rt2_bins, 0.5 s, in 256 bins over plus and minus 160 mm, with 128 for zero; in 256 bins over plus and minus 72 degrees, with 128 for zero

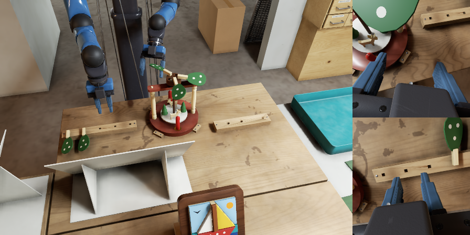R 606 -59 1005, 13 2 -99, 11 -99 -1, 32. L 412 127 1020, 64 -18 -74, -27 -96 0, 78. Base. Camera 1407 154 1735, -71 6 -71, 8 100 0

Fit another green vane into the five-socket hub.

0 139 51 70 128 130 128 169 128 128 128 128 128 128 43 128 128 128
